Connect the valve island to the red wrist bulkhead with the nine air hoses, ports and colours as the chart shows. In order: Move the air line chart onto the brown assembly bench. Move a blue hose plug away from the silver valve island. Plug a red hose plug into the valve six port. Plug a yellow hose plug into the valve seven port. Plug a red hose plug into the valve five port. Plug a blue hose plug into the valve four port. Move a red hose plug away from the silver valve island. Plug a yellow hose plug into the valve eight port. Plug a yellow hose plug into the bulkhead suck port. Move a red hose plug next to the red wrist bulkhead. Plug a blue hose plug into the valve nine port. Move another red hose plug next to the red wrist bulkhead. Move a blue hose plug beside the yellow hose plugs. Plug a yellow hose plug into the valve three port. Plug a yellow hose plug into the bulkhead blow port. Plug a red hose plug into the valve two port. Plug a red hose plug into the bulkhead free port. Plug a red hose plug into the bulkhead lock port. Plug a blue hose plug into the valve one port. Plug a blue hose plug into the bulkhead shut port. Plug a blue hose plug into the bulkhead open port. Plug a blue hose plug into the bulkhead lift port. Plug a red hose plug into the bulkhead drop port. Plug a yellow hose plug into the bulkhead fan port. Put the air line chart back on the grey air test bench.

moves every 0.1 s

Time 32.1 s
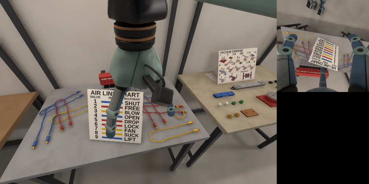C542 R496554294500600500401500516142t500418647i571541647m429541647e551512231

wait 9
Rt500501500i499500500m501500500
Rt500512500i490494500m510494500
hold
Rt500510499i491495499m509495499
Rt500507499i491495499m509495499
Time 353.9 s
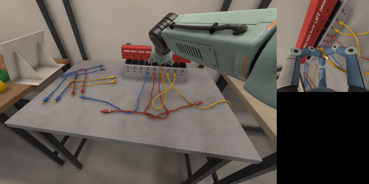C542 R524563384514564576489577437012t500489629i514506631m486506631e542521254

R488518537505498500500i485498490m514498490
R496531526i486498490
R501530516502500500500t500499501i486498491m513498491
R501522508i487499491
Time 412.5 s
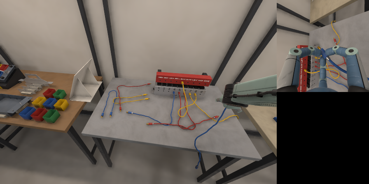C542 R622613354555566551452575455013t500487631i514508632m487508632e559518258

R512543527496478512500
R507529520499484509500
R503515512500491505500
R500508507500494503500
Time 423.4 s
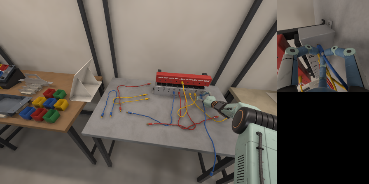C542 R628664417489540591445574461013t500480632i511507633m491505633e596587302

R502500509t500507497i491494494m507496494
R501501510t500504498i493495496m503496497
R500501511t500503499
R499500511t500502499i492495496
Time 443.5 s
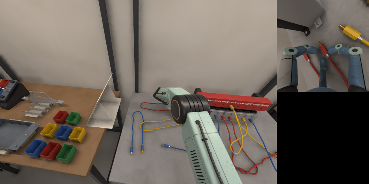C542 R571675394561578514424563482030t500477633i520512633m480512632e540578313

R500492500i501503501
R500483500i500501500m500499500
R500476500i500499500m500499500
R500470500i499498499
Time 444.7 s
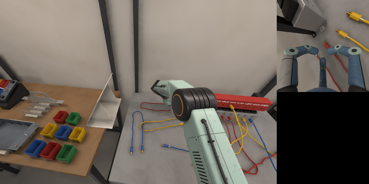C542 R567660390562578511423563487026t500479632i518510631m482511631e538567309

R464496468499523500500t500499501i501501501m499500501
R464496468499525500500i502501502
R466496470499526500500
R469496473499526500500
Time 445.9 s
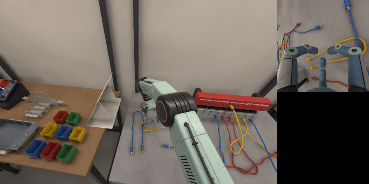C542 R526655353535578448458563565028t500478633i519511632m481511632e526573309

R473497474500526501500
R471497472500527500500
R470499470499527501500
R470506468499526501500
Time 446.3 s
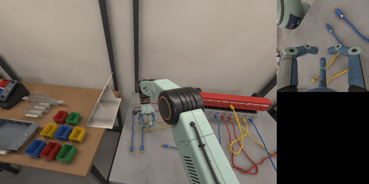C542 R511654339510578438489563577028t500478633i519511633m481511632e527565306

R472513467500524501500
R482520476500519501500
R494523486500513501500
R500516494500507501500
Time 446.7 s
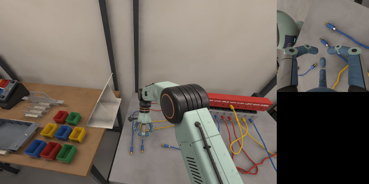C542 R504662330494578437508563577028t500478633i519511633m481511632e527561304

hold
hold
hold
R499505493
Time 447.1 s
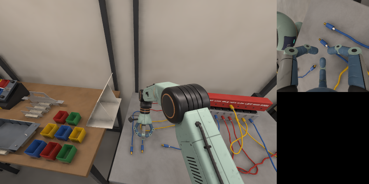C542 R504663329493578437508563577028t500478633i519511633m481511632e528561304

R497511485500499500500
R497514481
R497516482500498500500
R498520486
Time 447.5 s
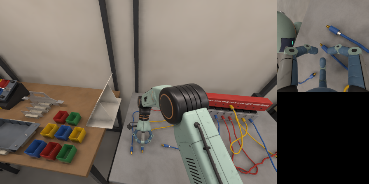C542 R503669323494578437507563577028t500478633i519511633m481511632e526560303

R499522490
R500517495
R500510498
R500505500
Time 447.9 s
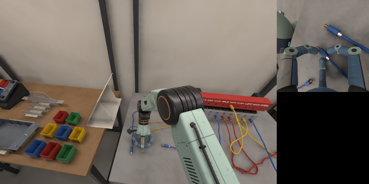C542 R503676320495578437507563577027t500478633i519509632m481509632e525563304

Rm500502501
Ri500503501
hold
Rm500504501
Ri501504501
Rt500506500i496501501m504501501
R500505499i496500501m504500501
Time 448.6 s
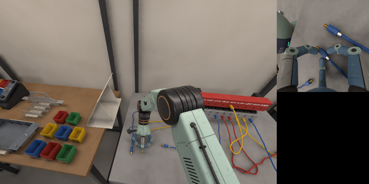C542 R503676320495578438507562578024t500480633i518509632m481508632e525563304

R500506499
R500506498t500501499i498501500
Rt500502498i495500498m505500498
hold
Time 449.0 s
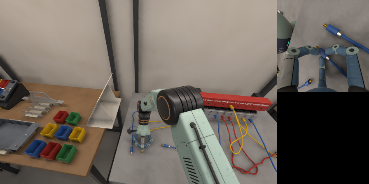C542 R503676320495578438507562578017t500483632i515506631m485505631e525563304

Rt500503498
R500502499t500503499
R500498499
R500494499i497501499m503501499
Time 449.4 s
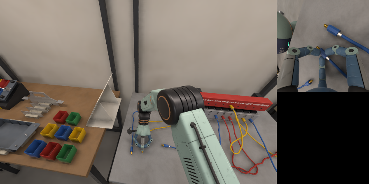C542 R503675320495578437507563577015t500485631i514507631m486506631e525563304

R500490499t500502500i496499498m504500498
R500487500t500502500i495498498m505499498
R500486500t500503499i494498497m506498497
R500490500
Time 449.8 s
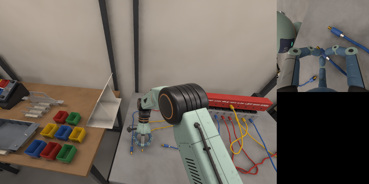C542 R503670320495578437507563577014t500487630i514507632m486507632e526559302

Ri493497495m508497495
Rt500502499i492497495
Rt500502499i491497494m509497494
Ri492498495m508498495
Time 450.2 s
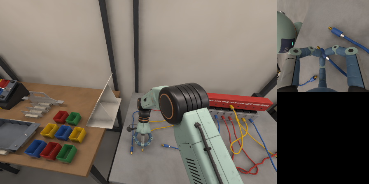C542 R503670320495578437507563577013t500488630i514506631m486506632e526559302

R500500498500499500500i491497494m509497494
R502497489500495500500t500503499i489496493m511496493
R506493477500489500500i488496492m512496492
R514489467500482500500i487495491m513495491
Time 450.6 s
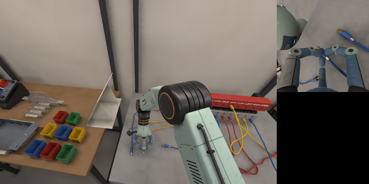C542 R505668313502578437497563578012t500489629i514506631m486506632e525556300

R522488464500477499500t500503498m514495490
R530489475500474499500t500502499
R535492490500473500500i487496491m513496491
R535495499499473500500t500501500
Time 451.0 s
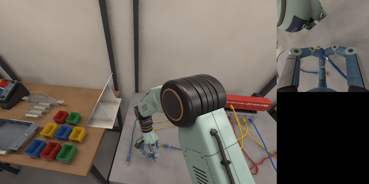C542 R519664304525578443468563571011t500490628i514506631m486506632e524546293

R534496505499473499500t500501501
R533496510500473499500
R533497515500473499500i487497491m514497491
R532498521500473499500
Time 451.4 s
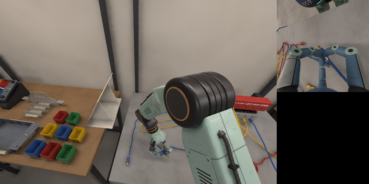C542 R534662309546577457443563552011t500490629i514506631m486506632e526543291

R530498526500474499500t500500501
R529499530500474499500m513498491
R527500534501473500500i488498492m513498492
R526501541501474500500t500499501
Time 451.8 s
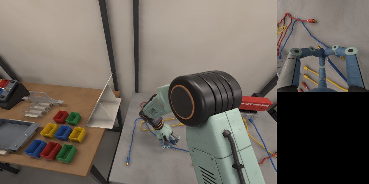C542 R547662323559578477427563527011t500490629i514506631m486506632e528543291

R525502546501477499500m512499492
R521505553501480499500
R514507556501484500500
R507509554501489500500m513498491
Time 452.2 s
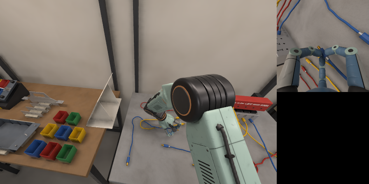C542 R555664343562578492423563508012t500489630i514506631m486506632e531548296

R502510549501494499500
R498510538501497499500i487498492
R496509527t500500501m514498491
R497505514i487498491
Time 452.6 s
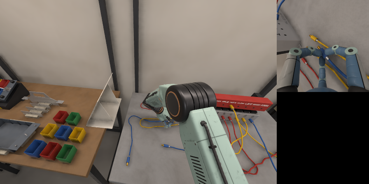C542 R555668361563577496423563504012t500488630i514506632m486506632e531559303

Rm513499491
Ri487499492
Ri488499492m513499492
hold
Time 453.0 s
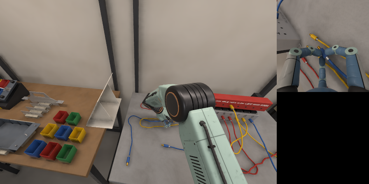C542 R554669361563577496423563504012t500488630i514506632m486506631e531559304

Ri487499492
R500501501500499501500m513498491
R497507508501498504500t500499500
R495513513501498506500t500499501m513499492
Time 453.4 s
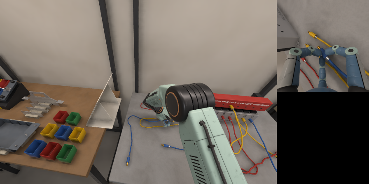C542 R554670363561579498421561503013t500488630i514506632m486506631e531560304

R497514510500499504500
R499512503500500502500t500501500i486498490m514498490
R499507500
Ri486498491m514498491
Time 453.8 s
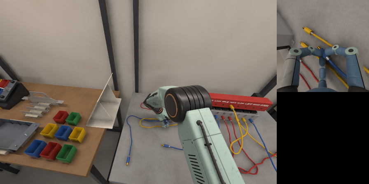C542 R553675365558581498419558503013t500488631i514506631m486506631e531563306

Rt500506496i488495493m512495493
R500500500
hold
Rt500500499i492497495m508497495
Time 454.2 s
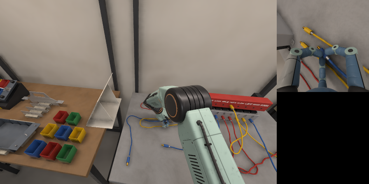C542 R553675365558581498419558503011t500491628i514506632m486506632e531563306

Rt500493502i499502498m501502498
Rt500488504i504505500m496505500
Rt500488505i505506501m495506501
Rt500493502i506505501m494505501
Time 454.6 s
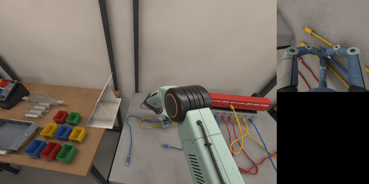C542 R553675365558581498419558503024t500479633i517509632m482510632e531563306

Rt500498501m497502501
Ri504504501
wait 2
Ri502502502
hold
R500500500
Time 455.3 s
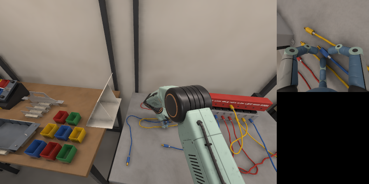C542 R553675365558581498419558503029t500478633i520511632m481511633e531563306

R500497500
R500492500i501502501
R500484500i499500500
R500476500i498499499
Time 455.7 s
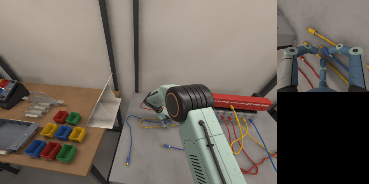C542 R553671365558581499419558503030t500478633i521513634m480511633e532561305

R500470500i498498499
R500469500
R500481500
R500494500
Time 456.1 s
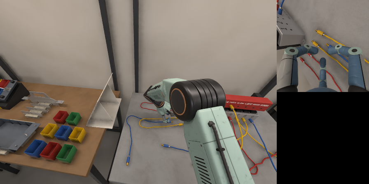C542 R553659365558582499419558503029t500478633i519511633m480511633e532554301

hold
hold
R491500502
R480500504500499499500
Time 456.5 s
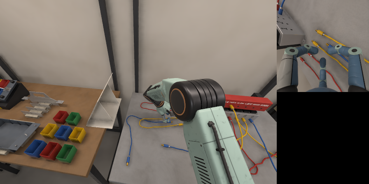C542 R551659366558581499419558503028t500478633i519511633m480511633e531554301

R468501507500499498500
R460501509500499498500
R457501510500498498500
R456501510500498498500
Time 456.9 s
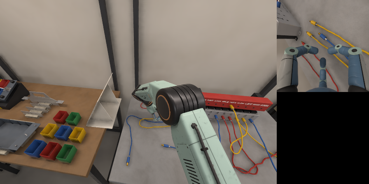C542 R535659370561580500420561501028t500478633i519511633m480511633e522561302

R458501509500498498500
R459501509500498498500
R466500507
R477500505500499499500
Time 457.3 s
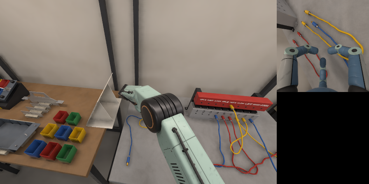C542 R518659373563578501422563499028t500478633i519511633m480511633e513571304

R488500503
hold
hold
hold
hold
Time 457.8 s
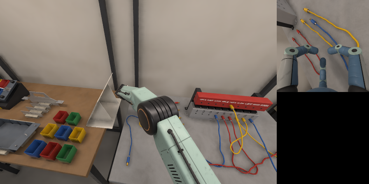C542 R515659374563578501422563498028t500478633i519511633m480511633e511574304

hold
B500497500
B500493500
R501500500 B501489500
B502484500
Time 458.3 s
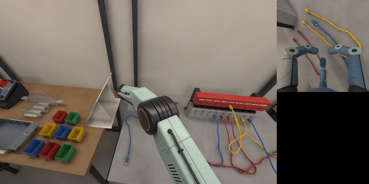C542 R515659374563578501423563498028t500478633i519511633m480511633e511574304

B502480500
B502476500
B503473500
B503470500
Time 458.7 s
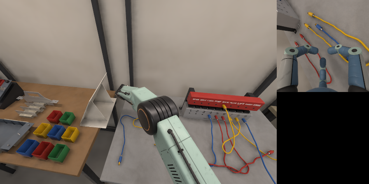C542 R515659374563577501423563498028t500478633i519511633m480511633e511574304

B503468500
B503465500
B503464500
B504463501
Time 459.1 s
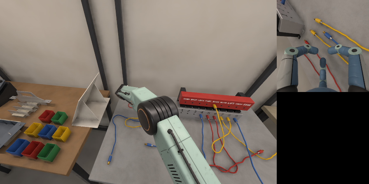C542 R515660374563578501422563498028t500478633i519511633m480511633e511574304

B504463501
B503464500
B503465500
B503465500
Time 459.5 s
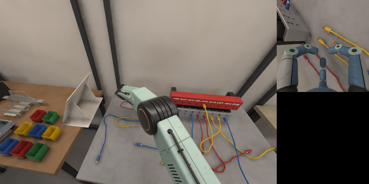C542 R515660374563578501422563498028t500478633i519511633m480511633e511574304

B503468500
B503470500
B503474500
B502478500
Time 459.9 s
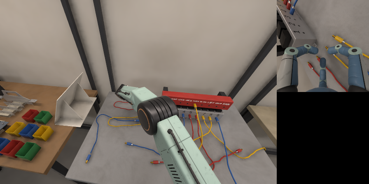C542 R515660374563578501422563498028t500478633i519511633m480511633e512574304

B502482500
B502486500
B501490500
B500494500
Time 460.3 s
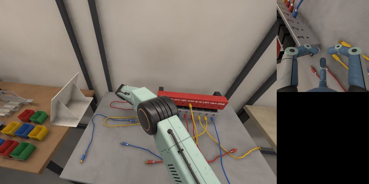C542 R515660374563578501422563498028t500478633i519511633m480511633e510574304

hold
hold
hold
hold
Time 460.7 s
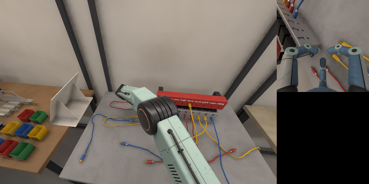C542 R515660374563578501422563498028t500478633i519511633m480511633e511574304

hold
R490502502
R478505505
R470507508
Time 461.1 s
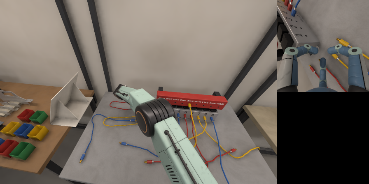C542 R510660376563578501422563498028t500478633i519511633m480511633e508578304

R467507508
R475506506
R484504504
R493502502
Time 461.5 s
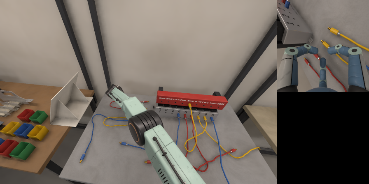C542 R499663378563578501422563498028t500478633i519511633m480511633e502594305

hold
hold
R506505500500501500500
R512511500500502500500
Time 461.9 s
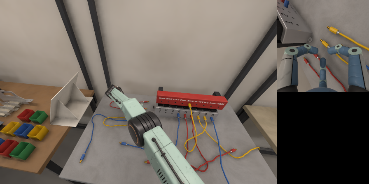C542 R500664379563578501422563499028t500478633i519511633m480511633e502595305

R515515501500502500500
R515518501500502500500
R511521500
R506521500
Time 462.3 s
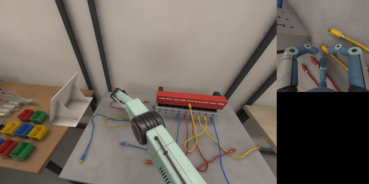C542 R505671379563577499423563501028t500478633i519511633m480511633e505596306

R504516500
R502509500
R500504500
R501504500m500501500
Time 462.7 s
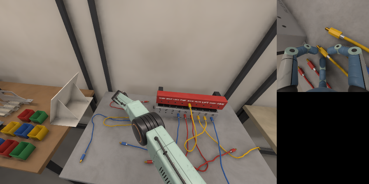C542 R506676379563578499422563501027t500478633i519510632m481510632e505599307

R501504500500500500500
Ri500502501
Ri500503501
Rm501502501
R501503500t500505500i496500501m504500501
